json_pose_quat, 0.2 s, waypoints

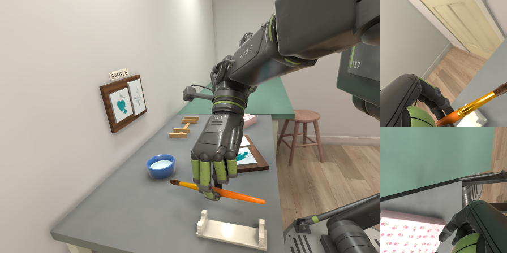R 362 -342 119, 50 64 -59, -71 -8 -70, 8, tips 15 30 125, 16 63 125, 7 44 75, -10 40 66, -22 39 59. L 462 261 88, -5 15 -99, -40 -91 -11, 8, tips 15 -35 125, 23 -57 125, 6 -58 125, -10 -42 56, -22 -42 51. Base. Camera 433 568 341, 18 -91 -38, -98 -15 -11
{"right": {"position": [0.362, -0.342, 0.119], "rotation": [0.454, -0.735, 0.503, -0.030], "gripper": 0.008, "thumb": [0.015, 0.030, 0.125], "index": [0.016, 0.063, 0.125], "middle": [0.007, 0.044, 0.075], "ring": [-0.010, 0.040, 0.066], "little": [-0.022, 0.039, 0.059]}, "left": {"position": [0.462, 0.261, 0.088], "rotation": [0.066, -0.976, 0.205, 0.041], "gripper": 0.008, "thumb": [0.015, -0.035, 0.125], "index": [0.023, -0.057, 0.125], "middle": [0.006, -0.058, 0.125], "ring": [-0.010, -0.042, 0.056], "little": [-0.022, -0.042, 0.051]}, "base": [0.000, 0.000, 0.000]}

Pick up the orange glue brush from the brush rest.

{"right": {"position": [0.363, -0.343, 0.119], "thumb": [0.015, 0.030, 0.124], "index": [0.015, 0.064, 0.125], "middle": [0.006, 0.044, 0.075], "little": [-0.021, 0.039, 0.059]}, "left": {"position": [0.490, 0.242, 0.098], "rotation": [0.124, -0.941, 0.308, 0.070], "gripper": 0.000, "thumb": [0.017, -0.052, 0.119], "index": [0.022, -0.048, 0.122], "middle": [0.005, -0.050, 0.121], "ring": [-0.011, -0.042, 0.057]}}
